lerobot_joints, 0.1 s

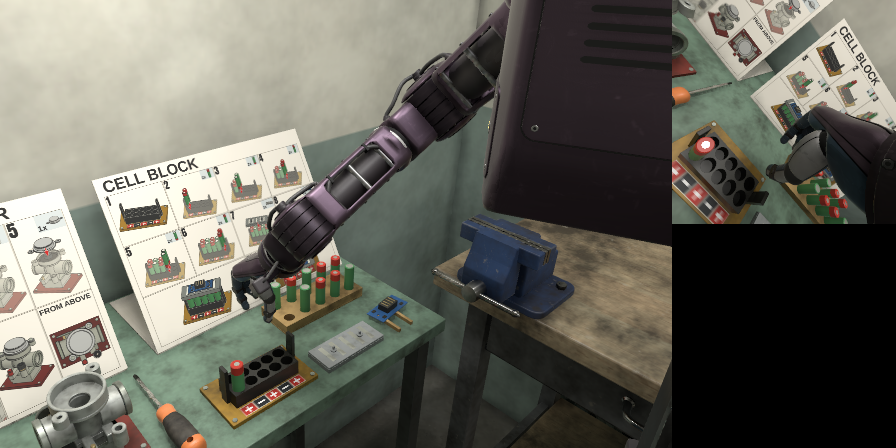R joints 42 41 -91 96 5 -69 96, 449 -173 916, 0 -9 -100, 97 -26 2, 21, tips 12 16 105, 13 63 106, 5 37 62, -8 34 55, -19 34 47. Torso joints 899. Camera 79 393 1415, 35 -81 -47, -92 -40 2
{"j1.pos": 42.3, "j2.pos": 40.5, "j3.pos": -90.8, "j4.pos": 96.1, "j5.pos": 5.5, "j6.pos": -68.9, "j7.pos": 96.1, "grip.pos": 26, "thumb_x.pos": 12.1, "thumb_y.pos": 16.2, "thumb_z.pos": 104.6, "index_x.pos": 12.5, "index_y.pos": 62.5, "index_z.pos": 105.8, "middle_x.pos": 4.9, "middle_y.pos": 36.8, "middle_z.pos": 61.9, "ring_x.pos": -8.3, "ring_y.pos": 33.6, "ring_z.pos": 54.5, "little_x.pos": -18.5, "little_y.pos": 33.7, "little_z.pos": 47.4, "t1.pos": 899.1}

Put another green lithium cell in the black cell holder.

{"j1.pos": 42.7, "j2.pos": 47.3, "j3.pos": -90.0, "j4.pos": 94.0, "j5.pos": 7.5, "j6.pos": -60.0, "j7.pos": 96.2, "grip.pos": 25, "thumb_x.pos": 12.1, "thumb_y.pos": 15.6, "thumb_z.pos": 104.2, "index_x.pos": 12.3, "index_y.pos": 61.6, "index_z.pos": 105.6, "middle_x.pos": 4.8, "middle_y.pos": 37.0, "middle_z.pos": 62.3, "ring_x.pos": -8.4, "ring_y.pos": 33.7, "ring_z.pos": 54.6, "little_x.pos": -18.4, "little_y.pos": 33.7, "little_z.pos": 47.8, "t1.pos": 898.9}
